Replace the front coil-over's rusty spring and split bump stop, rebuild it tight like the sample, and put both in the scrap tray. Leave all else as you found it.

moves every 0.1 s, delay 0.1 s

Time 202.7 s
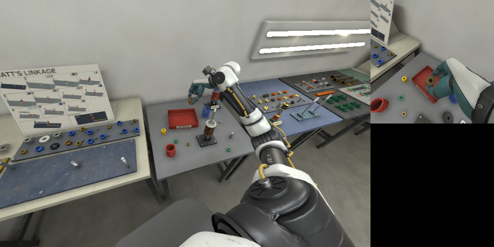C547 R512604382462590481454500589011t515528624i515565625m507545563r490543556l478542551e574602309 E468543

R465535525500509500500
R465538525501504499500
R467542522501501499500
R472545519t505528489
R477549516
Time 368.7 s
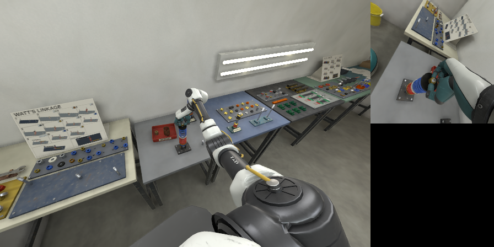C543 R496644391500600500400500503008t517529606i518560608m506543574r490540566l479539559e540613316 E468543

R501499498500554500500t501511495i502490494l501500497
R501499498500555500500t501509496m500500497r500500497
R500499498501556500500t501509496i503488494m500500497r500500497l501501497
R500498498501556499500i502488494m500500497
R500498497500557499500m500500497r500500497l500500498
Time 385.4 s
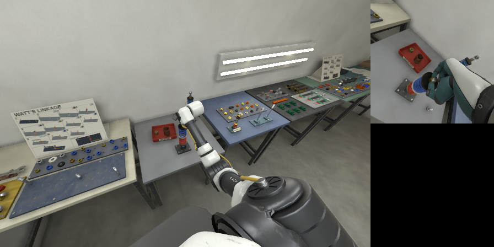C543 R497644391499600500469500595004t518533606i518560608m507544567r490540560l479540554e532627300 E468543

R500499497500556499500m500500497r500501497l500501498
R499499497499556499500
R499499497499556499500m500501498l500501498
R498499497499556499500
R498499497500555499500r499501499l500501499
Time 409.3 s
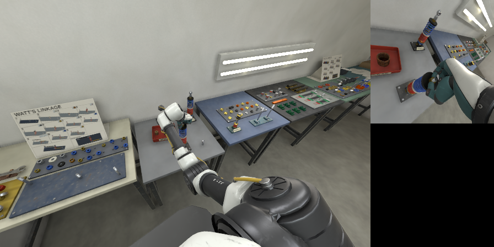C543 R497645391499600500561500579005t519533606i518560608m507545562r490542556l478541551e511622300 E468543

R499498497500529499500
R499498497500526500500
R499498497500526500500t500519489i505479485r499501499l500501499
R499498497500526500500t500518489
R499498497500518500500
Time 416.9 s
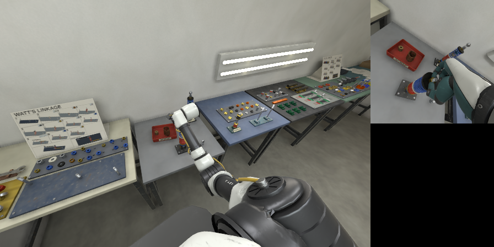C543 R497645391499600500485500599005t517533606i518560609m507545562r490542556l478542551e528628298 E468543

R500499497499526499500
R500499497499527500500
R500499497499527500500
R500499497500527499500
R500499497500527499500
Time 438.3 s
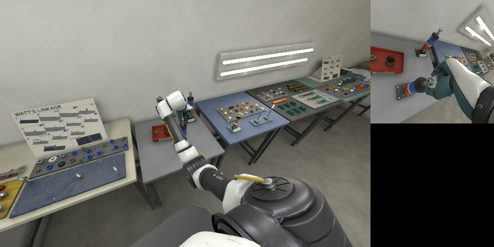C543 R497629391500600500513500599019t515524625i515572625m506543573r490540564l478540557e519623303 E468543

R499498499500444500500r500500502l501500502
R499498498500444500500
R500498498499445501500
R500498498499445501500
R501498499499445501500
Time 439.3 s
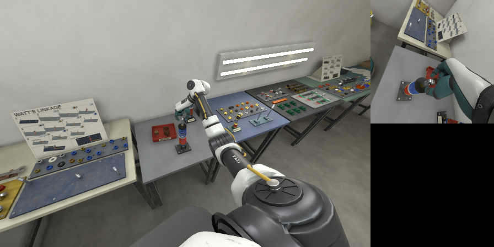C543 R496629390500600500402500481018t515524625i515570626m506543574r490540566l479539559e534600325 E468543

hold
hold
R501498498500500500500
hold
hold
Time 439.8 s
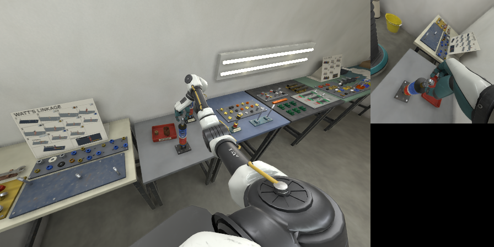C543 R496629390499600500406499465018t515524625i515570626m506543574r490540566l479539559e531598327 E468543

hold
hold
R500498498501502500500t500506500i500493500
R500498498501503500500
R501498498500504500500t500506500i500493500
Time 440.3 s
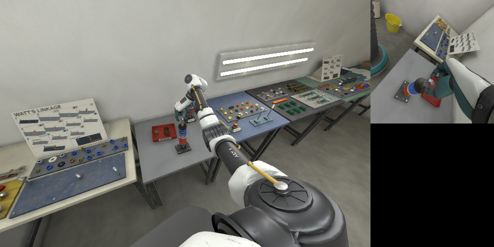C543 R496629390499600500406500466014t515526625i515567626m506543574r490540566l479539559e532599326 E468543

R500498498500504500500t500506499i501493499
R500498498500504500500t500506500i501493500
R499498498500506500500i501494500
R499499499500522499500t500504500i500495500
R500499498500540499500t500505500i501494500
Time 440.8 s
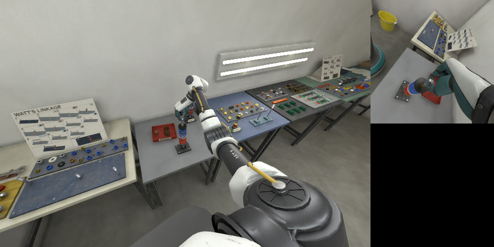C543 R496629390500600500403500476001t515534625i516557626m506543574r490540566l479539559e535602324 E468543

R501499498500551500500t500503499i500497499
R500499498501554500500t500507498i501493498m500500499r500500499l500500499
R499500498501555500500t502510496i502488495m500500497r500500497l500500497
R500500498500557500500t502512496i502487494
R501499498500556500500t503513496m500500497r500500497
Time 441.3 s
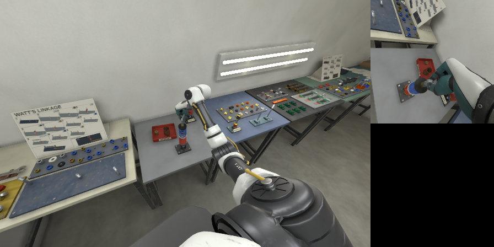C543 R496629391500600500414500552000t513535625i516555626m506543573r490540565l479539558e542616313 E468543

R501499497500555500500m500500497r500500497l501501498
R500498497500556499500t503511496m500500497l501501498
R499498498500557499500t503510497i502489496m500500497r500500497l501501498
R499498498500556498500m500500497r500500497l500500498
R499498498500555499500
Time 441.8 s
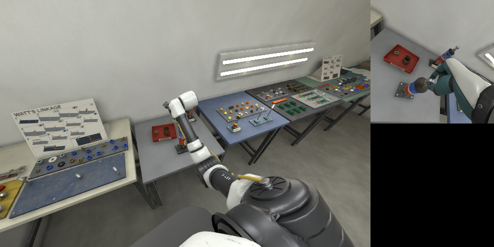C543 R496629391499600500503500600000t515537624i516556626m507544568r490540561l479540555e518622303 E468543

R499498498500556499500m500500497r500501497l500500498
R499498498499556499500
R499498498499556499500
R499498498499554499500m500501498r499501499l500501499
R499498498500537499500
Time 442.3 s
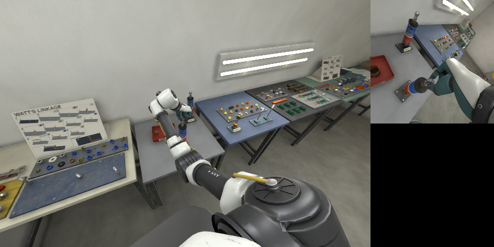C543 R497629391499600500583501556000t515537624i516555625m507544565r490541557l479540552e503610309 E468543

hold
Rr500501499l500501499
R499497498499500500500
Rt502506498i501492497r500501499
Rt501503499i501495498r500501500l500499500
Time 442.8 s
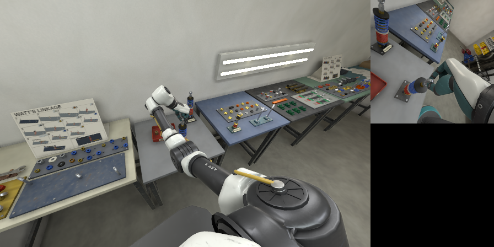C543 R497629391500600500594500535000t515537624i516555626m507545563r490542556l478542551e501606311 E468543

R499498498t500502499i500497499
R499498498500498500500t500501500i500499500r500499500l500500501
R499498498500497500500t500498500i500501500r500499500l500501500
R499498498500496500500t500496500i500503500
R500498498500487500500t500491500i499509499m500500502r500499502l501500501
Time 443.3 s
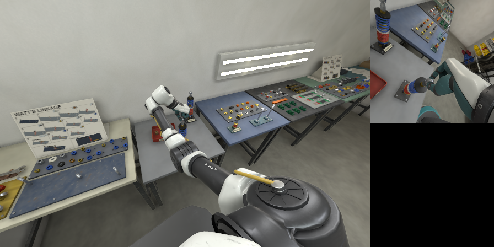C543 R497629391500600499593500538000t515536624i516557626m507545563r490542556l478542551e501607310 E468543

R500499498500468500500t500489500i499514499r500499504l501497503
R500499499500453500500m500499507l501498503
R501498498501446500500i500506500m500499504r500499506l501498505
R501497499501444500500i500500501m500500506
R501498499500444500500m500500505r500500504l500499504
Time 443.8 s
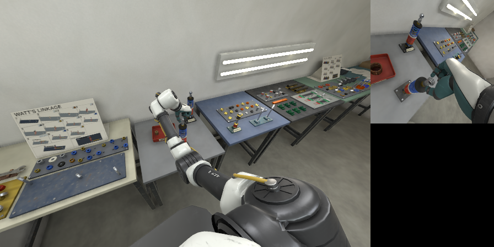C543 R497629391500600500550500587018t515525624i515571625m507544569r490540562l479540556e511620303 E468543

R500498499500444500500r500500502l500500502
R499498498500444500500r500500502l500500502
R499498498500444501500
R500498498500444501500
R500498499500444501500
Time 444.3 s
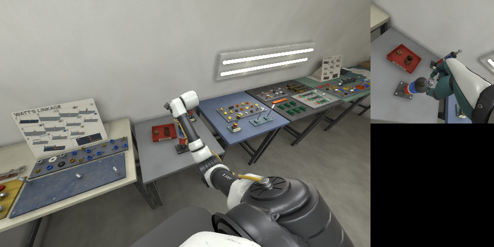C543 R496629391501600500457500590018t515524624i515570626m507544573r490540566l479539559e534622307 E468543

R500499499499444500500
R500498499499444500500
R500498499499445501500
R500498499499445501500
R500497499500448501500
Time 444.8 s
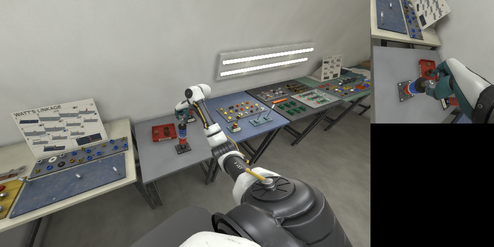C543 R496629391501600500401501516018t515524624i515570626m507544573r490540566l479539559e539608320 E468543

R500497498500455501500
R500497498500472500500
R500498498500489500500
R500498498
hold
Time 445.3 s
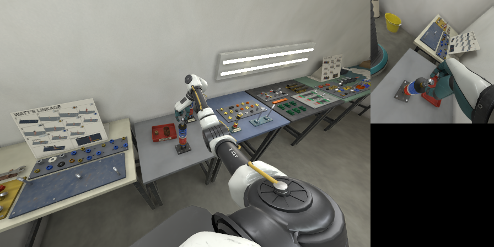C543 R496629390500600500406500465018t515524624i515570626m507544573r490540566l479539559e532598326 E468543

Ri500497499
R500498498500501500500t500504500i500493499
R499498498500502500500
R500498498500504499500t500504500
R500498498500504499500t500504500i500496500
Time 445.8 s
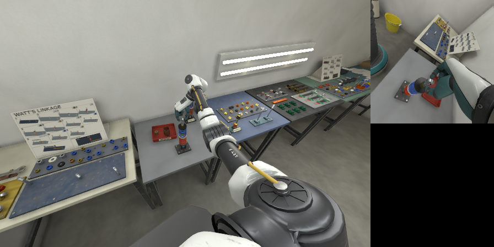C543 R496629390500600500406500467011t515527624i515564625m507544573r490540566l479539559e532599326 E468543

R500498498500504500500
R500498498500504500500t500504500i500496500
R500498499500516500500t500504500i501496500
R500499499501534500500i501496500
R500499498501548500500t500504500i501496500
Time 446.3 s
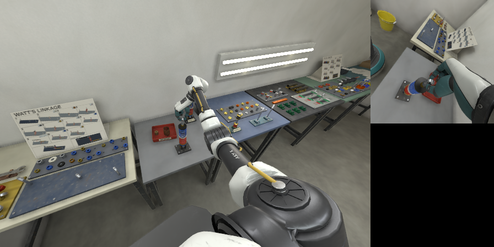C543 R497629391500600500401500484004t515532624i516559625m507544574r490540566l479539559e537605322 E468543

R500498497500553500500t500504500i500501500
R500499498500555500500t500502500i499501500
R499499498500555500500t501503499i500495498
R498499499501555500500t501506498i501489497m500500498r500500498l500500498
R498499499500556500500t501509497i502486496m500500497r500500497l501500497
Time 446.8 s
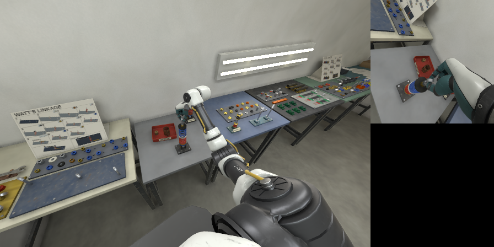C543 R496629391500600500427500568001t515535624i516559625m507544574r490540566l479539559e538620310 E468543

R499498499500556500500i502489496m500500497
R500498498500555499500t501510497i502490497m500500497r500500497l501501497
R500498497500555499500m500500497r500500497
R499498497500555499500m500500497l500500498
R499499498499556499500i501489496m500500497r500500497l500500498
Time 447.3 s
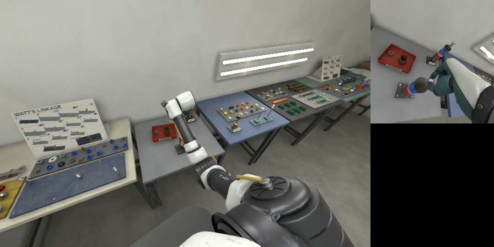C543 R497629391499600500514500599000t515537624i517556625m507544569r490540561l479540555e516622302 E468543

R499498498499556499500m500500497l500500498
R499498498499556499500
R499498498499555499500t500510497m500500497r500501498l500501498
R499498498500544499500
R499498498500523499500
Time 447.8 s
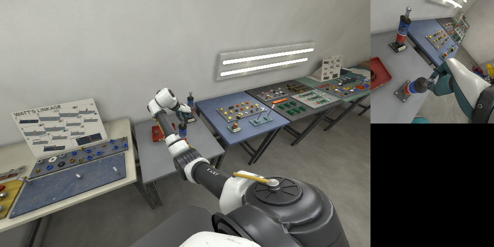C543 R497629391500600500589500546000t515537624i516555625m507544565r490541558l479540552e502608310 E468543

R499498498500507500500m500501498r499501499l500501499
Rt500506498i501493498
Rt500503499i501496499m500501500r499502499
Rm500500501r500501500l500500501
R499498498500499500500t500501500i500498500r500500501
R500498498500497500500t500499500i500501500r500499500l500499500
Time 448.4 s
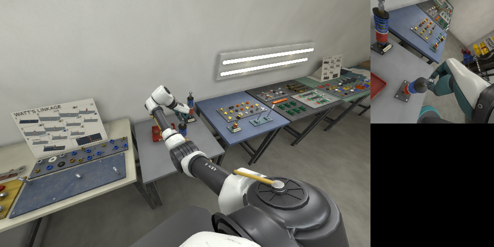C543 R497629391500600500594500535000t515537624i516556626m507545564r490542557l478542552e501607311 E468543

R500498498500496500500t500497500i499502499m500500499r500499500
R500499498500493500500t500495500i499504499l500500499
R499499498500477501500t500488500i499514499m500500502r500499504l501499503
R500498498500458501500t500491500i499515499m500499507
R501498498500447500500i499509500m500499505l501498504
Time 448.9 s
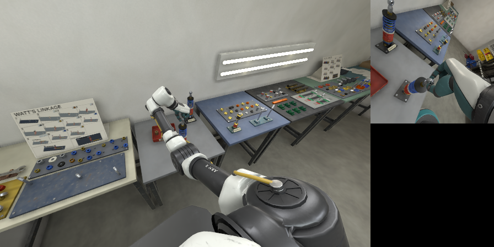C543 R497629390500600499583501556011t515528624i515564625m507545564r490541559l478540553e505613306 E468543

R501498499501444500500t500498500i500502501m499500506r500501504l501499505
R500498499501444500500m499500505
R500498499500444500500m500500502r500501503
R499498499500445500500m500500502r500500502l500500502
R499498499500444500500m500500502
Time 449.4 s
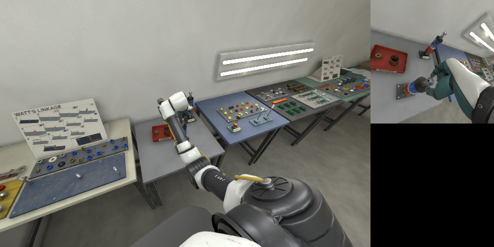C543 R497629391500600499502501600018t515524624i515570626m506544572r490541564l479539558e522623304 E468543

R499498498500444500500r500499501
R500498498500444501500r500499501
R500498498500444501500
R501498499499445501500
R500498499499445501500
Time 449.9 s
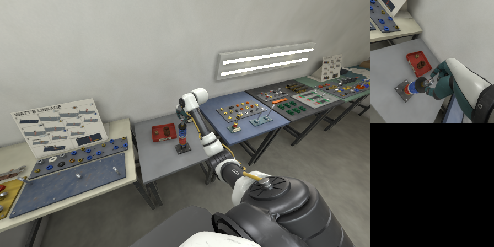C543 R496629390501600501419500558017t515524624i515570626m506544574r490540566l479539560e542616313 E468543

R500498499499445501500
R500497499500447501500
R500497499500450500500
R499497498500464500500
R499497498500482500500
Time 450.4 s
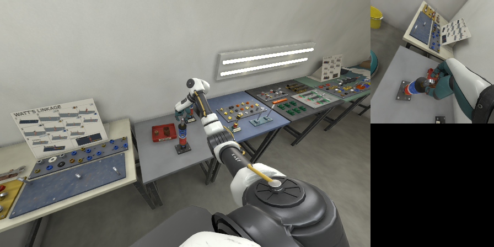C543 R496629391500600500402500480017t515524624i515570626m506544574r490540566l479539560e535602324 E468543

hold
hold
hold
R500499498500502500500t500504500i500494500
R499499498500503500500
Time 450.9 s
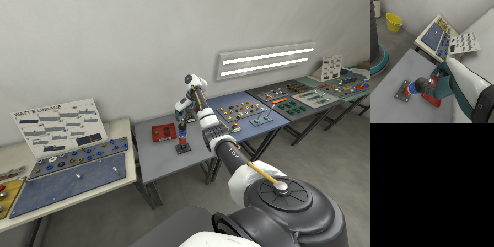C543 R496629390500600500406500465017t515524624i515570626m506544574r490540566l479539560e531598326 E468543

R500498498500504500500t500504500i500494500
R500497498500504500500t500504500i500494500
R500498498500504500500i500494500
R499498499500507500500t500503500i500494500
R500499499500523500500t500504500i501493500
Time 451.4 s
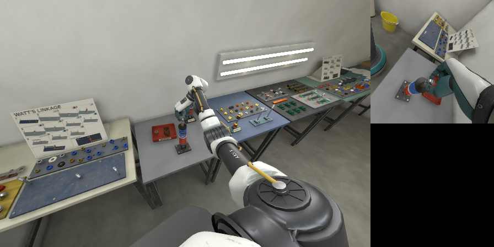C543 R496629390500600500404500472007t515530624i515560626m506544574r490540566l479539560e533600325 E468543

R500499498500540500500t500504500i501494500
R501499497500551500500t500504500i500498499
R500499498501555500500t500502500i500499499
R500499499500556500500t501503499i501492498
R499499499500556500500t501506498i502486496m500500497r500500498l500501498
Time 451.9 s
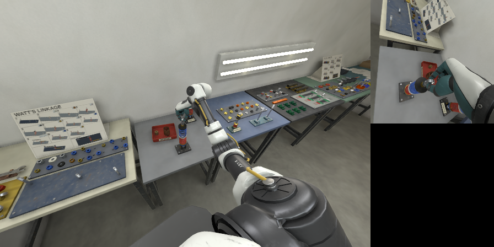C543 R496629391500600500410500544002t515534624i516558626m506544574r490540566l479539560e542616313 E468543

R499499499500555500500t502509497i503483495r500500497l501500497
R500499498500555499500t501509497m500500497
R500499497500556499500t501510497m500500497r500500497l501501497
R500499496500556499500m500500497r500500497l501500498
R499499497500556499500m500500497l500500498
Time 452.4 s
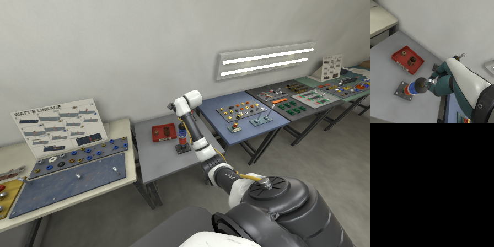C543 R497629391499600500484500599000t515536624i517555626m506544570r490540562l479540556e523623303 E468543

R499499497499556499500m500500497r500500497l500500498
R499499497499556499500
R499499497499556499500m500500497r500501497l500501498
R498499497499555499500
R498498498499553499500m500500497r500501498l500501498
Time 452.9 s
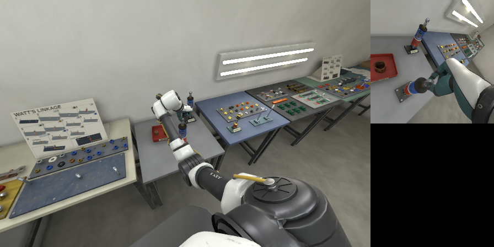C543 R497629391499600500572500570000t515536624i517554626m506544566r490541558l479540553e505614306 E468543

R499498498499536499500
R499498498499517499500
Rm500501499r499501499l500501499
Rt502508498i502488496
Rt502505498i501492497
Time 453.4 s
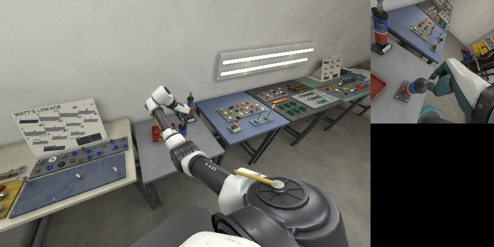C543 R497629391501600500594499534000t515536624i517554626m506545563r490542557l478541551e501606311 E468543

R498498498500499501500t501503499i500495498
R498498498500498501500t500501500i500499500m500499500r501500500
R498498498500496500500t499498500i500501500l500499500
R499498498500496500500t499496500i500503500
R499499498500487500500t499490500i499511499m500500502r500499502l501499502
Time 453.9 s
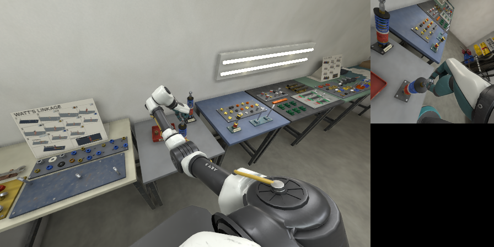C543 R497629390500600500593500538001t515534624i517557627m506544563r490542556l478541551e501607310 E468543

R500499499500468501500t500490500i499516497m500498504r500499504l501499504
R500499499500452500500t500493500i498515497m500499507l501498504
R501498498501446500500i499506499m500500504r500499506l500499505
R501498498501445500500i499499501m500500506
R501498498500444500500m500501505r499500504l500500504
